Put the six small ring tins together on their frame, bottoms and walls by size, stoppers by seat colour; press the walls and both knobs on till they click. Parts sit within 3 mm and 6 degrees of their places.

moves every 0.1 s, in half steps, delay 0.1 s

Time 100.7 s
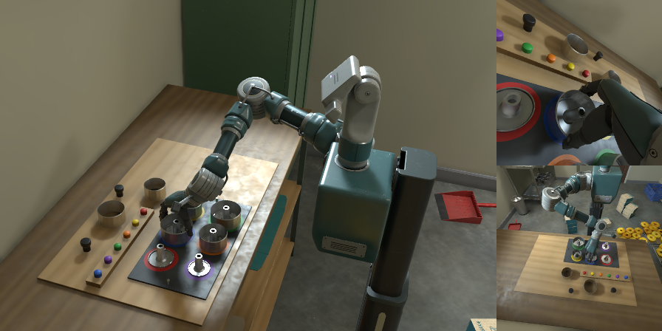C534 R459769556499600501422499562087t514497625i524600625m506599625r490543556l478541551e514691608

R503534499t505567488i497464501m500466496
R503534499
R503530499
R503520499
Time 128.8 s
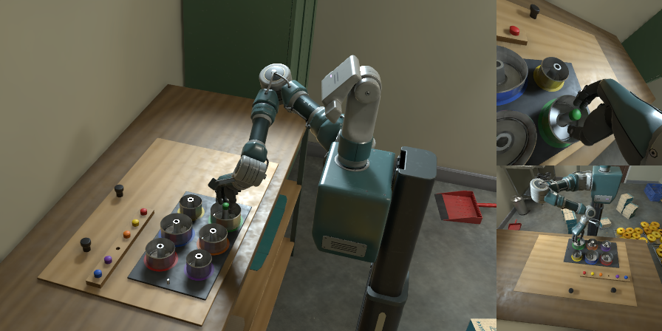C534 R495764574499600502454498589036t515520624i524572625m507572625r490541561l479540555e531686623

Rl500500502
Rr500500502
Rr500500502
Rl500500502
Rr500499501
Rl501500501
hold
R499488497
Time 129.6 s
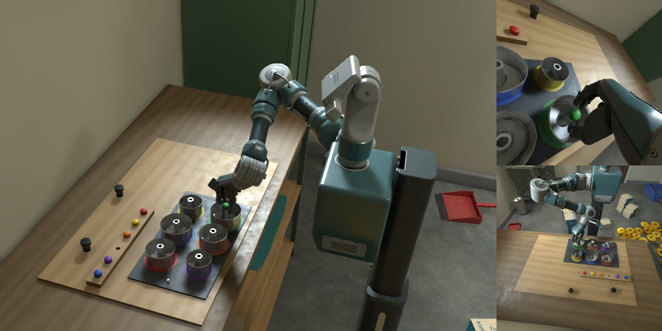C534 R495764574499600502454498589036t515521624i524572626m507572625r490540566l478540559e531686623

R494470498500498500500
R473462500500492500500
R439468500500482500500
R410478501500474500500
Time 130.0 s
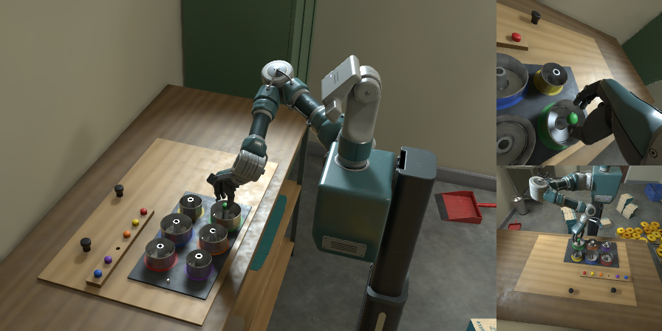C534 R492759574498600502452498587036t515521624i524572626m507572625r490540566l479540559e532683623

R399486501500472500500
R396492503500470500500e485490487
R397496501500470500500
R397498501500470500500
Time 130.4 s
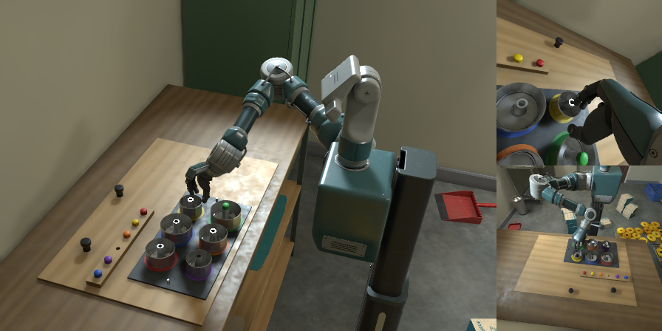C534 R471756575499600501435499576036t515521624i524572626m507572625r490540566l479540559e530680621

R397502501499470502500
R397506501499470502500
R399512501498472499500
R410524501498474499500
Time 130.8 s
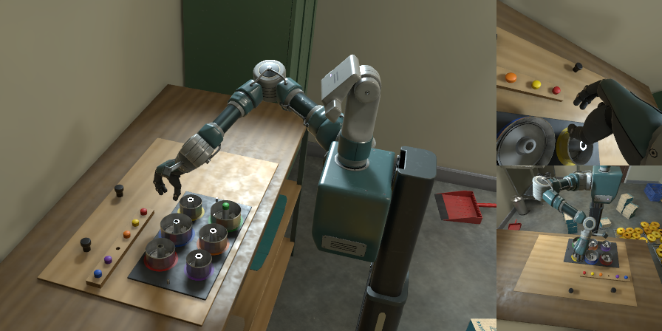C534 R446756576500600501418499557036t515521624i524572626m507572625r490540566l479540559e522683615

R427538500499478502500
R450544499499484502500
R475542498499492502500
R492532498
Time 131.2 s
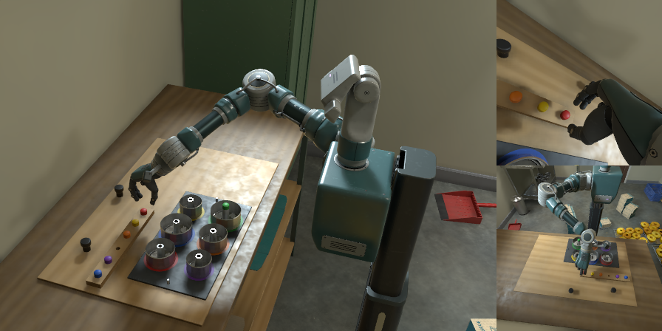C534 R431764576501600500411501545036t515521624i524572626m507572625r490540566l479540559e517689611

R499514497
R501504498
hold
hold
R503512499t500504501i500494500m500495500
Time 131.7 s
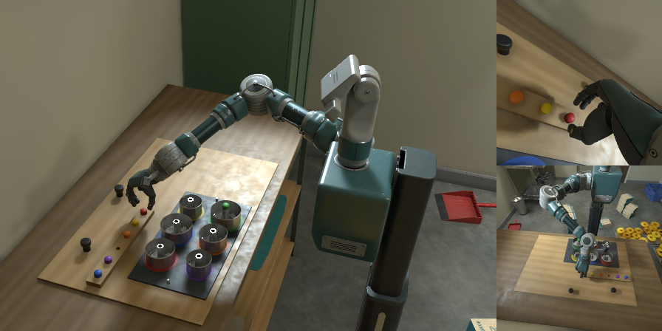C534 R431767576500600500411500545036t515521624i524572626m507572625r490540566l479540559e517690611

R503526499
R503528499t500505500i500493500m500494500
R503522499t500506500i500493500m500494500
R503512499t500506500i500493500m500494500
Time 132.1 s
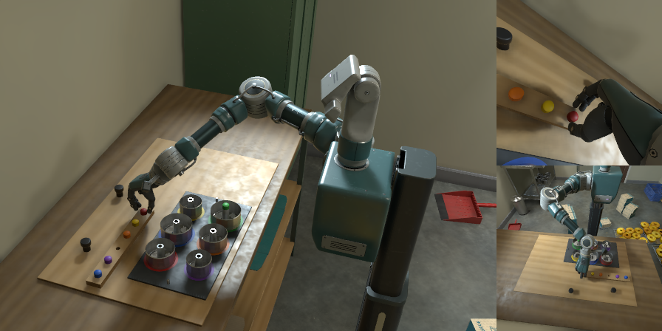C534 R431771576500600500411500545027t515525625i524566626m507567626r490540566l479540559e516692611

Rt500505500i500493500m500494500
Rt500506500i500493500m500494500
Rt500501499i499498499m500494499
Rm500494499
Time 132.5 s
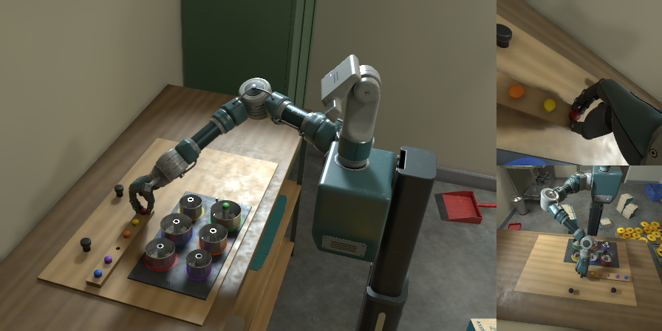C534 R431773577499600500411499545015t515530625i524560627m507560626r490540566l479540559e516693611

Rt501510498i499493498m500497499
Rt502520495i499489497m499495497r500500498l500500498
R503498497t503528490i498485495m499491495r500500497e499492497
R501480496t503529489m499489494r500500497l500500497
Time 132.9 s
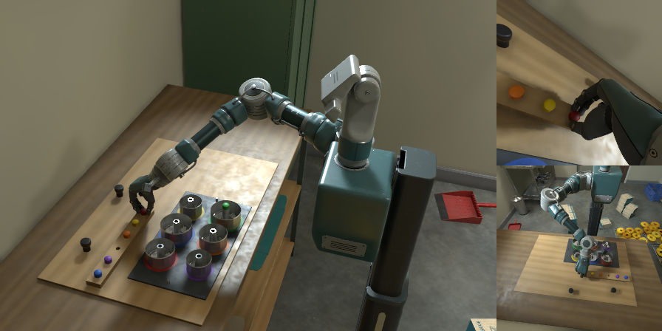C534 R431773576500600500411500545013t514530625i525558626m507558626r490540565l479540559e516693611

R502458492t504527490i496485495r500500497
R509436478500498500500i495485494r500500497l501501498
R518426457i495484494r500500497l501501498
R530438432502498501500
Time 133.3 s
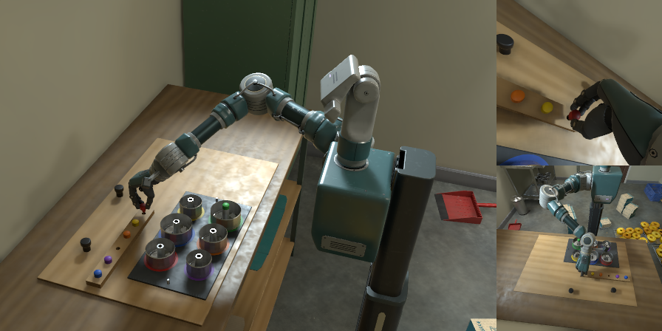C534 R431765575500600500410500544011t513532624i525558626m506558625r490540561l479540556e517688611

R536460413502496501500r500501497l500500498
R537480403501496498500
R539490403501496498500t506526490r500501498l500500498
R542496402500496500500
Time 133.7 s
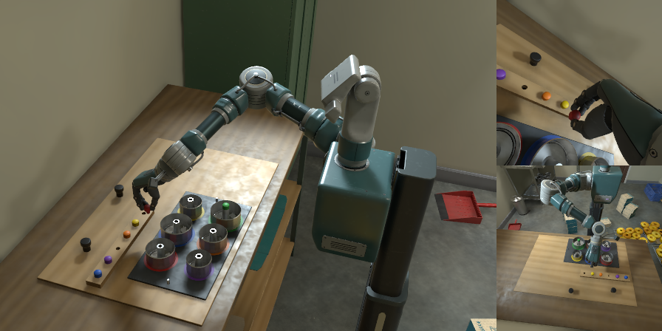C534 R438755558499600501409499542011t513532624i524559626m506558625r490541558l479541553e514682606

R541498404500496500500r499501498l500501498
R537500411500496500500
R531500424500496500500
R521506446r500502499
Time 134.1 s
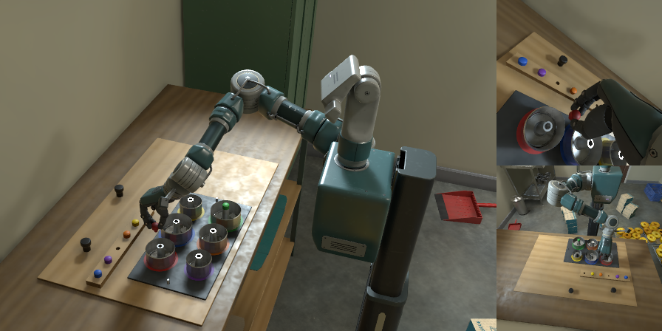C534 R447755538499600501408499540011t513532624i525559627m506558625r490542556l478541551e508681597

R514512469499498497500
R506510487
R501504496
hold
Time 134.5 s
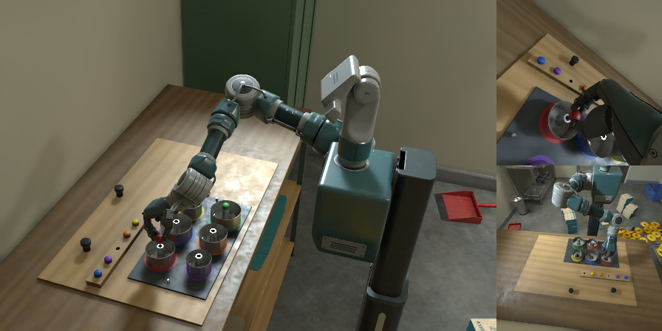C534 R450757530500600500408500538011t513532624i525559627m506558625r490543556l478542551e505682593

hold
R505504497499500508500
R508510496500500515500
R508514496499500510500e499502497
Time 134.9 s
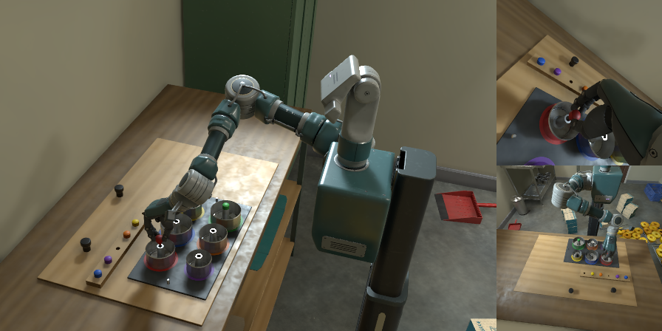C534 R450758530496600500408497538011t513532624i525559627m506558625r490543556l478542551e505682593

R503516497t507525490i496483493e498504499
R501520498
R501524498
R503524497
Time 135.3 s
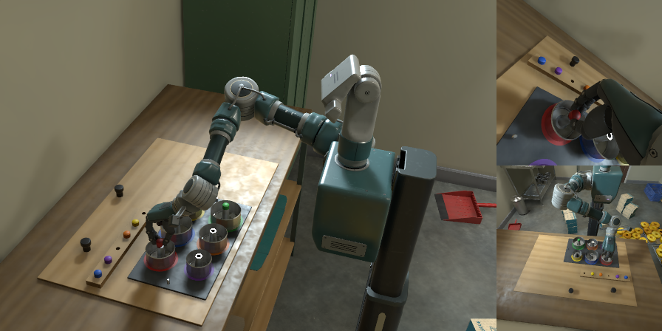C534 R450761530493600499408494538011t514532624i524559626m506558625r490543556l478542551e504684593

R503526497
R503526497
R503526497
hold
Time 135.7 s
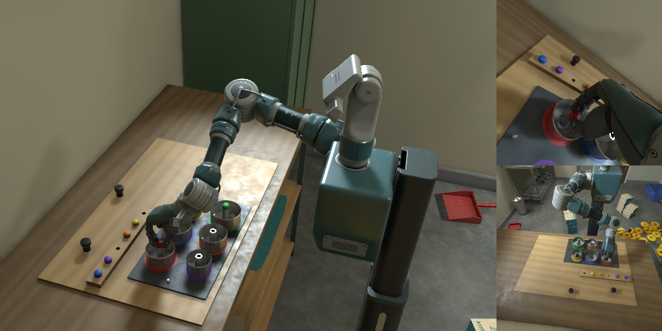C534 R450763530492600499408493538011t514532624i524559626m506557625r490543556l478542551e504685592

Rt503526490i497485494
R503512497
R503506497
R503504497
hold
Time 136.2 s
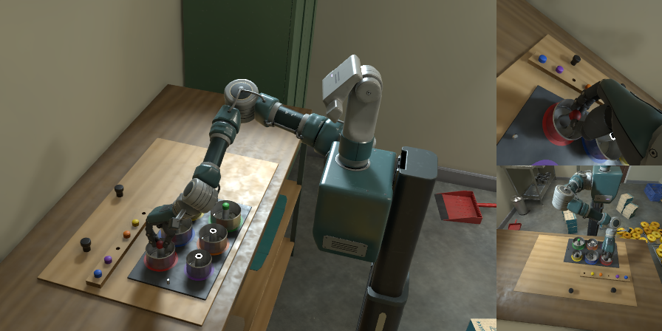C534 R450763530493600499408494538011t513532624i525558626m506558625r490543556l478542551e504685592

hold
R503502497t502513497i498492498m500494498
Rt500499500i500499500m500499500
R503500499i500501500m500501500
Rt500499500i500501500m500502500
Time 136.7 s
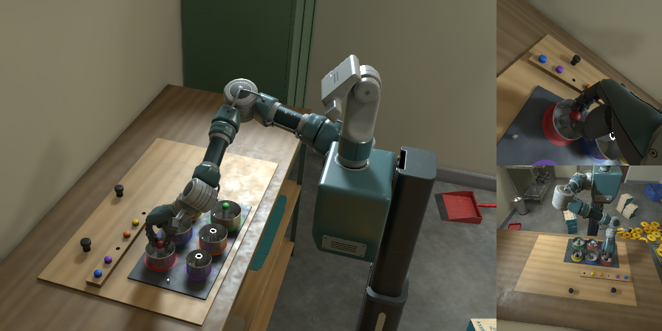C534 R450763530493600499408494538013t513530624i525559627m506558625r490543556l478542551e504685592

R503502497t500499500i500502500m500503500
Rt500498500i500503500m500503500
Rt501492500i500511499m500509500r500498504l500499503
R503496499t502491500i499512499m500512500
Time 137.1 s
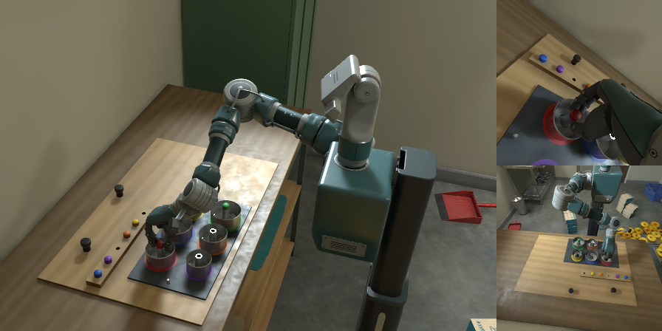C534 R450763530494600499408494538019t513528624i525562627m506562625r490543556l478542551e504685592

R503480499t502494500i499509499m500509500r500498507l501498506
R495462496r500500504
R465462491501496498500r500500504l500500503
R431472484501492496500i500499500l500500502
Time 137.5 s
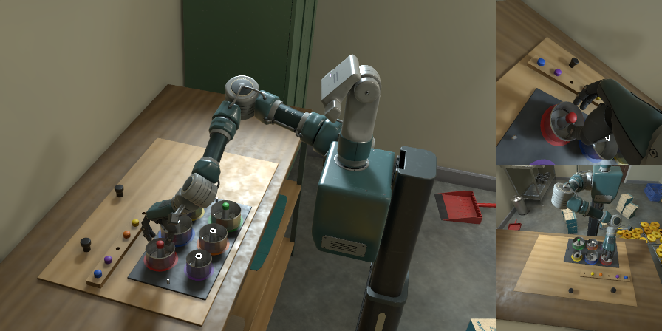C534 R447757529494600499407495537037t515521624i524573625m506572625r490541563l479540557e504682592

R411486482501490496500r500500502l500500502
R405498482501490496500r500500502
R407510483501490496500
R411520484501490496500r500499501
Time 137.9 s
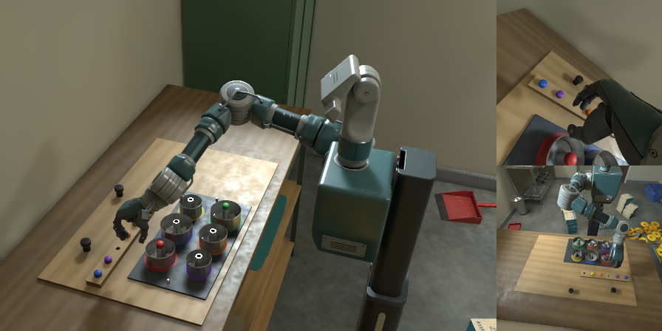C534 R430756526498600500405498531036t515521624i524572625m506572625r490541565l478539559e501683586

R427532485501492498500
R445542489500494500500
R469544492500496500500
R487538496
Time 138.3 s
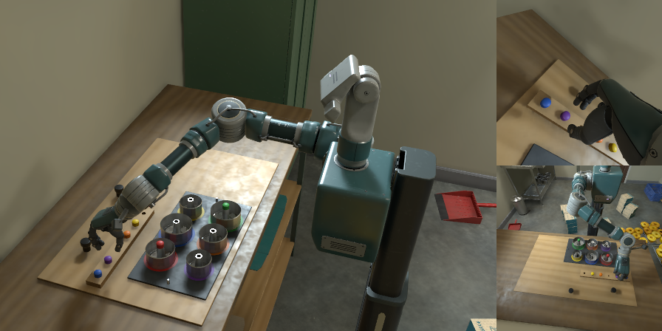C534 R415763524500600500403500526036t515521624i524572625m506572625r490540566l478539559e497691575

R498522499
hold
hold
hold
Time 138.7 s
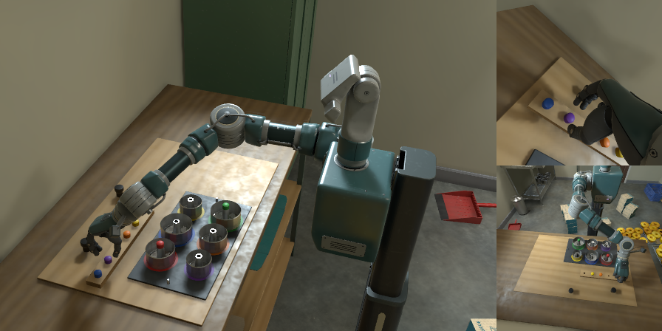C534 R414767524500600500403500525036t515521624i524572625m506572625r490540566l478539559e496695573

R503512499t500503500i500497500m500497500
R503524499t500505500i500495500m500495500
R503528497t500505500i500495500m500495500
R503522497t500505500i500494500m500495500
